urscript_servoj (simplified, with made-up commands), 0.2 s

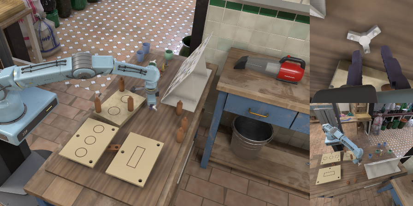R joints -23 71 26 49 -48 75 -4, 651 372 44, 1 0 -100, 47 -88 0, 29. Torso joints 514. Base. Camera 1040 -637 1049, -25 69 -68, 93 37 4
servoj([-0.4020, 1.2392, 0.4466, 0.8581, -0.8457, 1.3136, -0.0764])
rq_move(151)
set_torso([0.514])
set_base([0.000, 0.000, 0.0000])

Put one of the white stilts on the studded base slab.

servoj([-0.4008, 1.2609, 0.4436, 0.8546, -0.8426, 1.2901, -0.0685])
rq_move(187)
set_base([0.000, 0.000, -0.0001])
